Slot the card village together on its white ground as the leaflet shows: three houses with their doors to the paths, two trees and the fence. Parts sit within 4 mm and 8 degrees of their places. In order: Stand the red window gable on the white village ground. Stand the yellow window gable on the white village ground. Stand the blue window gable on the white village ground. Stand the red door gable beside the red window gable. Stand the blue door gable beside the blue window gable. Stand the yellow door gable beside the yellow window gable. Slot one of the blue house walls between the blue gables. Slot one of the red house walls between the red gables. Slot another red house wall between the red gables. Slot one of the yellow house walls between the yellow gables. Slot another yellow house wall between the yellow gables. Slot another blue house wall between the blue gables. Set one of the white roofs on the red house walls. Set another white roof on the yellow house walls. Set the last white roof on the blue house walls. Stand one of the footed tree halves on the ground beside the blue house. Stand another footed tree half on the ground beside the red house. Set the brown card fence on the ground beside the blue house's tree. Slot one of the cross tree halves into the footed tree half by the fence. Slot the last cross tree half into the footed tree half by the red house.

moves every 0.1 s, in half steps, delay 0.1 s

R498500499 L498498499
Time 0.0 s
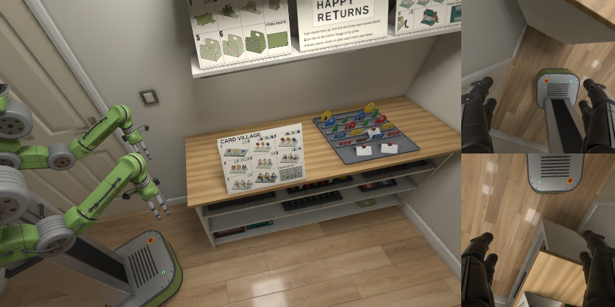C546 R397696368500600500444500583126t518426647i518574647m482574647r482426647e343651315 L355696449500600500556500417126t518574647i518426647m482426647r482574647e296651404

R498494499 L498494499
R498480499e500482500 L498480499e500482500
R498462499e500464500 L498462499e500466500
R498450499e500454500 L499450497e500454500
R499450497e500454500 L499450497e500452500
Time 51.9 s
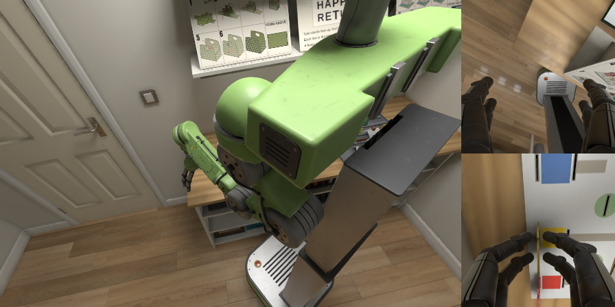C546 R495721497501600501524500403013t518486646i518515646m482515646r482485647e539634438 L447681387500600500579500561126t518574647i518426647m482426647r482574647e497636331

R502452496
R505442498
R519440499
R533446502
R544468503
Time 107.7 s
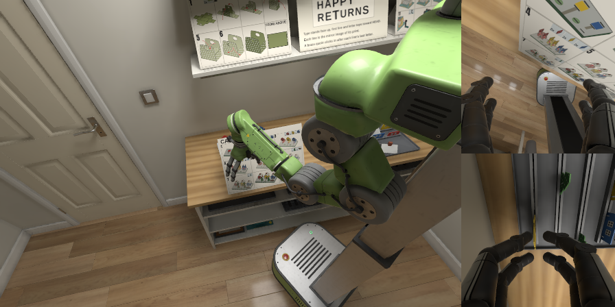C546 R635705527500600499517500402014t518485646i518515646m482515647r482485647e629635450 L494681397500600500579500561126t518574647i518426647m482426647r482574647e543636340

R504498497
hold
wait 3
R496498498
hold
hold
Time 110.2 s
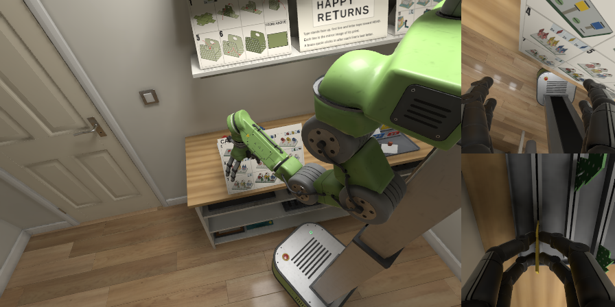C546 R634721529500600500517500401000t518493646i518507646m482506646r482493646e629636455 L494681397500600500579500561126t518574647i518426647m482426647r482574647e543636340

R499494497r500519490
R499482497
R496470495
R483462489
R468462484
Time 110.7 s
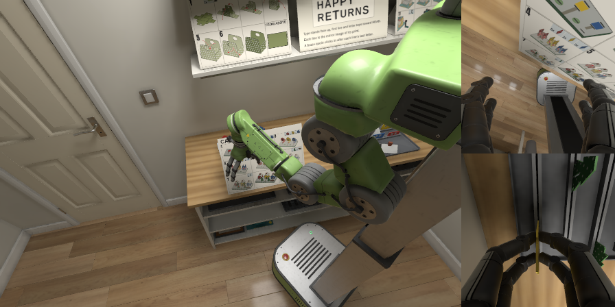C546 R633717529500600501517501401000t518494646i518507646m482506646r482493646e629637453 L494681397500600500579500561126t518574647i518426647m482426647r482574647e543636340

R456472480
R455486479498500499500
R464500484
R476506490
R490506493
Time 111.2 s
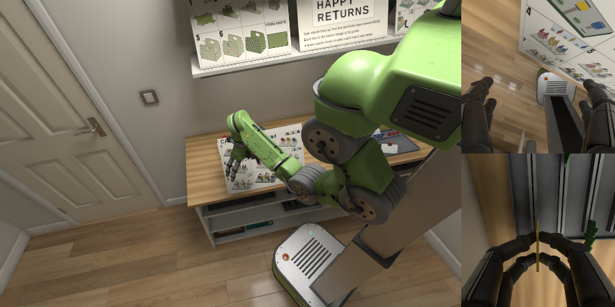C546 R623713525500600500516500401000t518494646i518507646m482506646r482493646e625639448 L494681397500600500579500561126t518574647i518426647m482426647r482574647e543636340

R497502496
hold
hold
B501501500
B504509500
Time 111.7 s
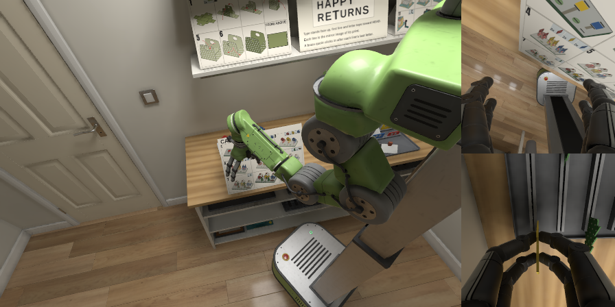C546 R622714524500600500517500401000t518494646i518507646m482506646r482493646e624639448 L494681397500600500579500561126t518574647i518426647m482426647r482574647e543636340

B511522500
B518535500
B521541500
B520541500
B516532500
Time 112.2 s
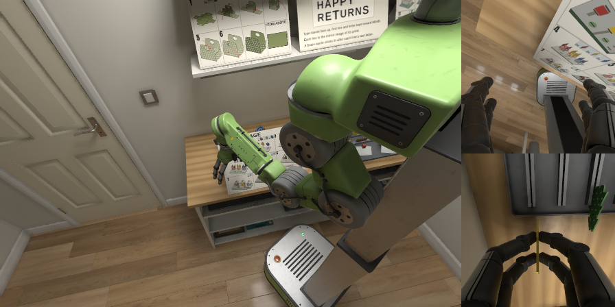C546 R605714521500600500517500401000t518494646i518507646m482506646r482493646e610639445 L477681393500600500579500561126t518574647i518426647m482426647r482574647e529636337

B509518500
hold
hold
hold
hold
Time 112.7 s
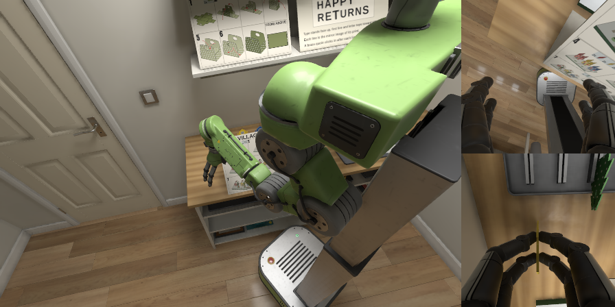C546 R599714520500600500516500401000t518494646i518507646m482506646r482493646e600639443 L471681392499600500580500561126t518574647i518426647m482426647r482574647e519635335

hold
hold
hold
hold
hold
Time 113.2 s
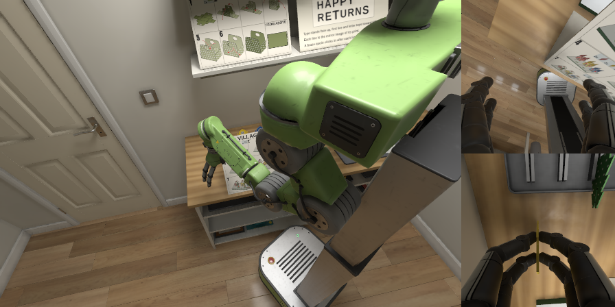C546 R597714520500600500517500401000t518494646i518507646m482506646r482493646e600639443 L468682392500600500579500561126t518574647i518426647m482426647r482574647e519636335

R505498498
R498484499
R489468499
R470456498
R452452498
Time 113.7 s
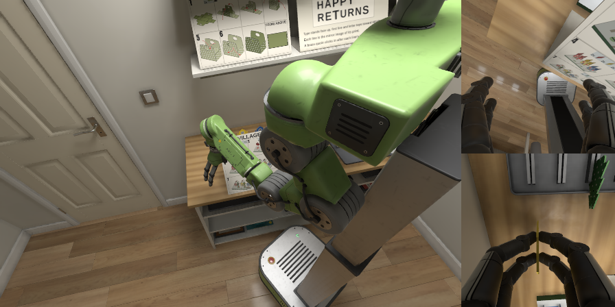C546 R597710520500600500516500401000t518494646i518507646m482506646r482493646e600639443 L470681392500600500579500561126t518574647i518426647m482426647r482574647e519636335

R432456497501498503500
R415464495
R403474491500498504500
R399478491502498505500
R398482484502498505500
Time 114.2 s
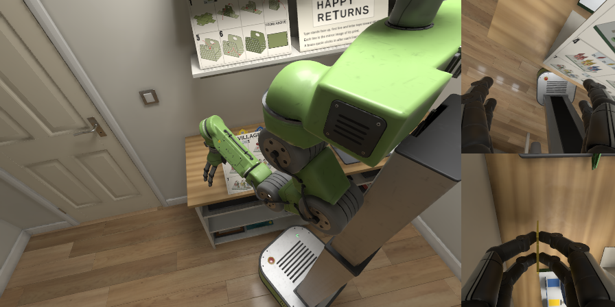C546 R575700519498600501518501402000t518494646i518507646m482506646r482493646e592636442 L470681392500600500579500561126t518574647i518426647m482426647r482574647e519636335

R396484478502498505500
R399484473502498505500
R401482469501496507500i500483492
R404482464501496507500
R406484461502498505500
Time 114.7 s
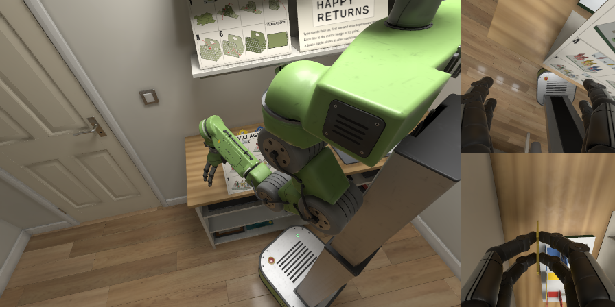C546 R547696513493600502520504402000t518494646i518507646m482506646r482493646e582636440 L470681392500600500579500561126t518574647i518426647m482426647r482574647e519636335

R407484457502498505500
R409484453502498505500
R410484447502498505500
R412484444501498507500
R416484441501498507500
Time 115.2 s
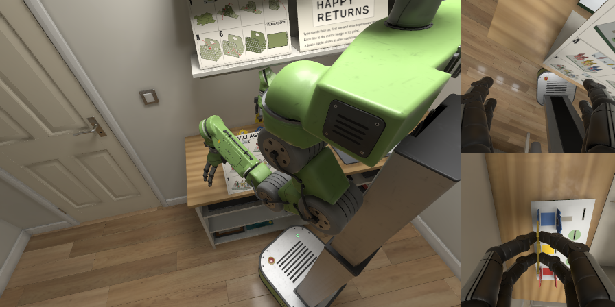C546 R522692501489599504522506403000t518494646i518507646m482506646r482493646e573636435 L470681392500600500579500561126t518574647i518426647m482426647r482574647e519636335

R420486437502496505500
R422494433502496505500
R425506432502498505500
R440534442
R458560456499500502500
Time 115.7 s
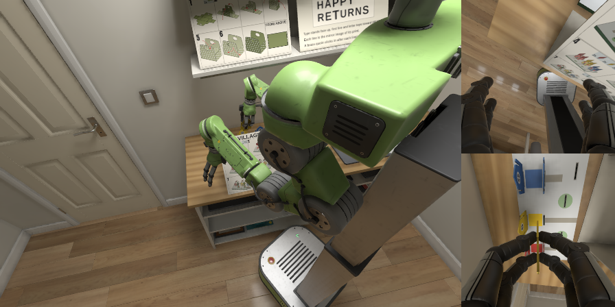C546 R500692484485599506524509403000t518494646i518507646m482506646r482493646e565638427 L470681392500600500579500561126t518574647i518426647m482426647r482574647e519636335

R477572475
R495572493
R504564500
R506552501
R504536500
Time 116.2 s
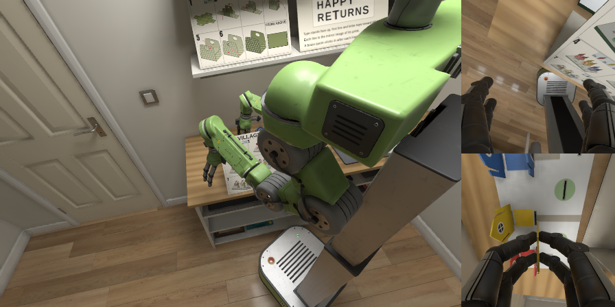C546 R495710479485599505524508403000t518494646i518507646m482506646r482493646e563642425 L469681392500600500579500561126t518574647i518426647m482426647r482574647e519636335

R503524499
R503510499
R503502499
hold
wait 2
R503498499
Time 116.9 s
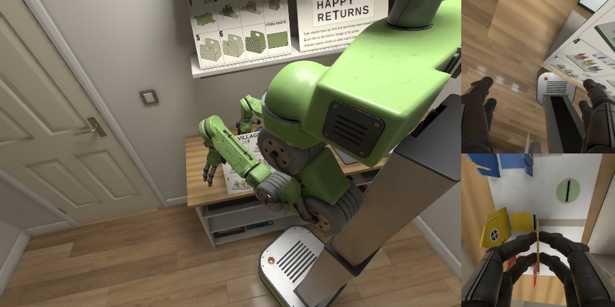C546 R495715479484599505524509403000t518494646i518507646m482506646r482493646e563643425 L469681392500600500579500561126t518574647i518426647m482426647r482574647e519636335

R504498500
hold
hold
hold
R499508506500498500500
R497518514
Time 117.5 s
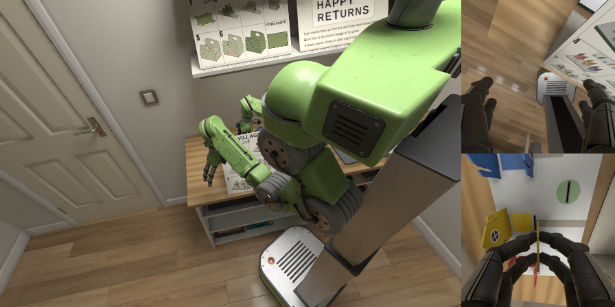C546 R496715480484599505524509403000t518494646i518507646m482506646r482493646e563643425 L470681392500600500579500561126t518574647i518426647m482426647r482574647e519636335

R500516513
R506510505
R512506499
R513504497
R515504497
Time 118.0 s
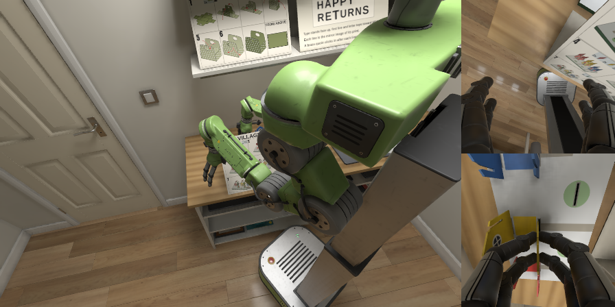C546 R496718482484599505524509403000t518494646i518507646m482506646r482493646e562642427 L469681392500600500579500561126t518574647i518426647m482426647r482574647e519636335

R517504497
R516504499
R514504498498500499500
R515504497
R514504498499500497500
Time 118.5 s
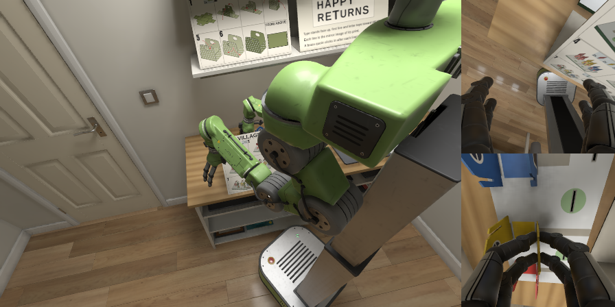C546 R499718482484599504524508403000t518494645i518507646m482506646r482493646e564643427 L469681392500600500579500561126t518574647i518426647m482426647r482574647e519636335

R504500505498500495500
R499502506495500488500
R492502507494500481500
R489504503493500478500
R495500502497500485500
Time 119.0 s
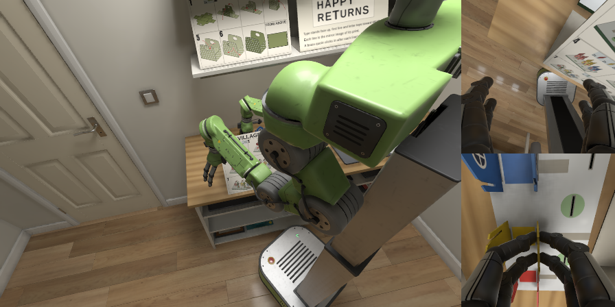C546 R499720483494600500525502403000t518494645i518507646m482506646r482494646e559638431 L470681392500600500579500561126t518574647i518426647m482426647r482574647e519636335

R500496500t500511495i500482491m500480489r500519490
hold
hold
hold
R501502498
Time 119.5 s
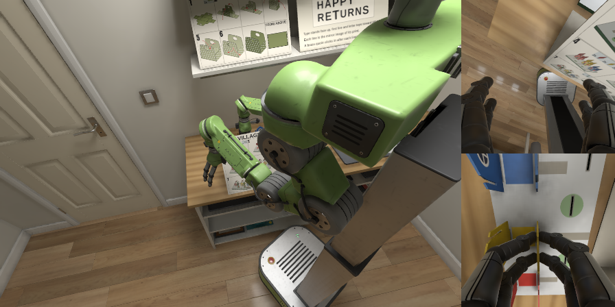C546 R498720483499600499525500403000t518493646i518506646m482506646r482493646e554633434 L470681392500600500579500561126t518574647i518426647m482426647r482574647e519636335

R498504499501500498500
R501506498
R501504498
R504504497
hold
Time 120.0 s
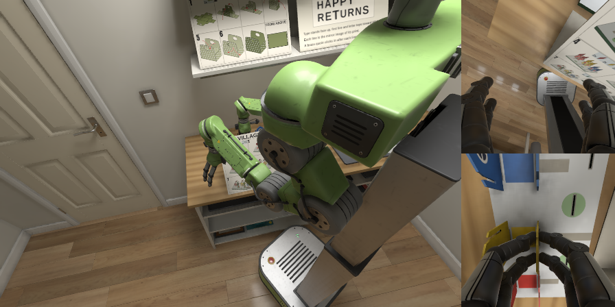C546 R498721483500600500525500403000t518494646i518506646m482506646r482493646e552632435 L469681392500600500579500561126t518574647i518426647m482426647r482574647e519636335

hold
hold
R503500499t500508496i500487494m500485493r500515493
Rt500503499i500495498m500495498r500505498
Rt500499500i500501500m500501500r500499500
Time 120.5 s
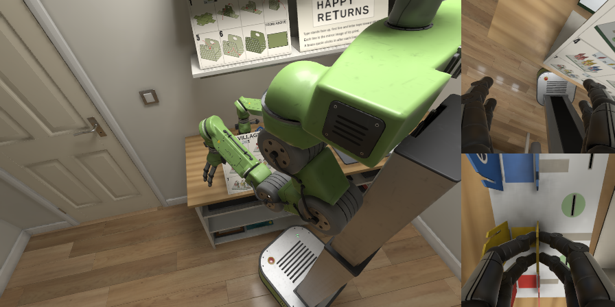C546 R498721483500600500525500403000t518493646i518507646m482506646r482493646e552631435 L469681392500600500579500561126t518574647i518426647m482426647r482574647e519636335

Rt500499500i500501500m500501500r500499500
Rt500498500i500502500m500501500r500499500
Rt500498500i500502500m500502500r500498500
Rt500494500i500506500m500507500r500494500
Rt500495500
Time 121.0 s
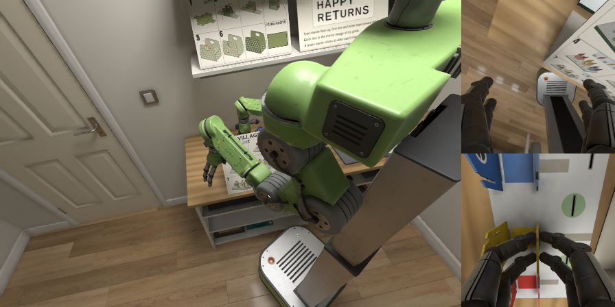C546 R498721483500600500525500403004t518490646i518510646m482509647r482490646e552631435 L469681392500600500579500561126t518574647i518426647m482426647r482574647e519636335

hold
Rm500502500
hold
hold
Rt500499500
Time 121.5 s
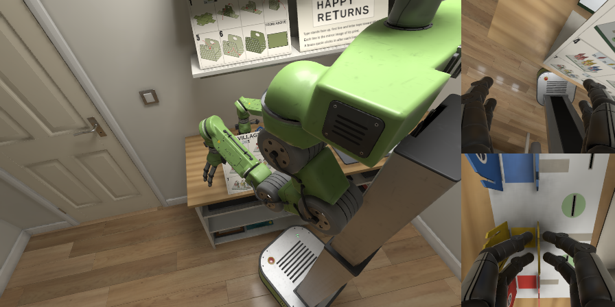C546 R498721483500600500525500403013t518486646i518514646m482515647r482485647e552631435 L470681392500600500579500561126t518574647i518426647m482426647r482574647e519636335

hold
hold
hold
hold
hold
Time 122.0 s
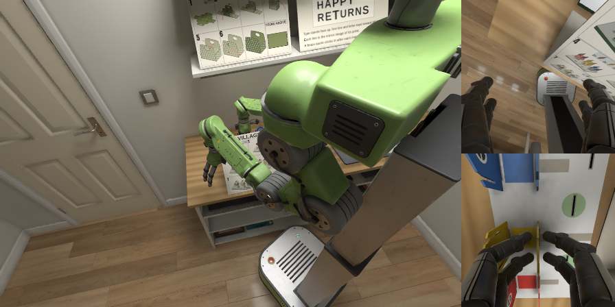C546 R498721483500600500525500403014t518485646i518515646m482515647r482485647e552631435 L469681392500600500579500561126t518574647i518426647m482426647r482574647e519636335

hold
R504480497
R502462496
R502444496
R508432502
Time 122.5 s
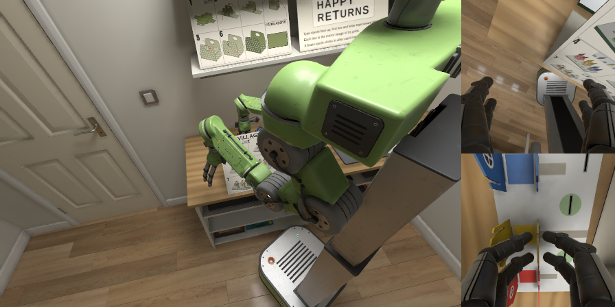C546 R498716483500600500525500403014t518485646i518515646m482515647r482485647e554633434 L469681392500600500579500561126t518574647i518426647m482426647r482574647e519636335

R536440518498500499500
R565458536
R586480546e545502514 Le499502502
R597496552498502499500
R601504549
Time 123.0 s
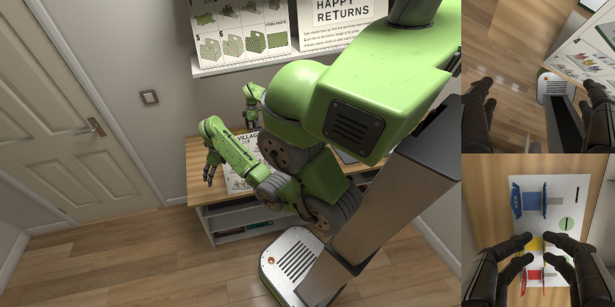C546 R512705491499600499525500403014t518485646i518515646m482515647r482485647e562634433 L469681392500600500579500561126t518574647i518426647m482426647r482574647e519636335

R601504545501502498500
R602502541
R604502538
R603502535
R605504531501502498500
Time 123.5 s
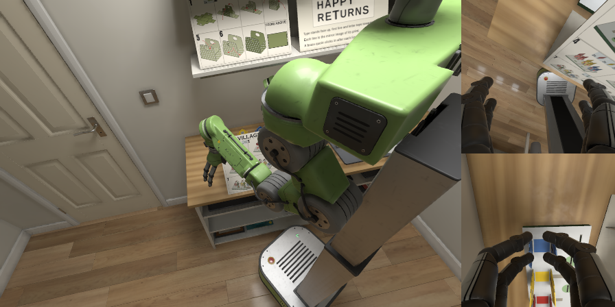C546 R540706503499600499524500403014t518485646i518515646m482515647r482485647e576638436 L470681392500600500579500561126t518574647i518426647m482426647r482574647e519636335

R605502527
R607504523500502500500
R606502521
R607502515501502498500
R608502508
